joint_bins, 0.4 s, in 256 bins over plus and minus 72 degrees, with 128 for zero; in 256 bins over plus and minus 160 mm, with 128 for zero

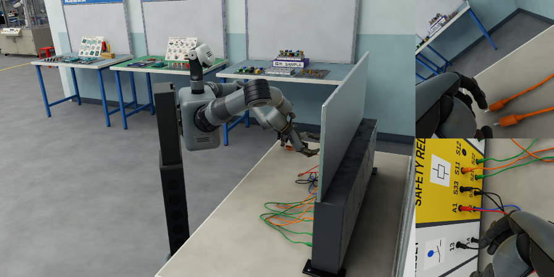R joints 123 77 -125 128 -125 65 62, 546 -238 204, 97 5 -23, -17 -55 -82, 37, tips 17 20 124, 26 73 125, 6 74 125, -13 41 67. L joints 65 54 -85 116 49 -102 142, 531 179 29, 0 1 -100, -45 -89 -1, 14, tips 18 -25 107, 26 -67 109, 6 -44 75, -13 -40 67. Torso joints 660. Base. Camera -91 -1742 921, 9 92 -39, 99 -12 -6

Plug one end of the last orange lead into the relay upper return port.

128 127 128 127 128 128 128 97 128 128 128 128 128 128 128 128 128 128 128 128 125 121 125 118 124 132 128 37 128 128 128 128 128 128 128 128 128 128 128 128 128 128 128 128
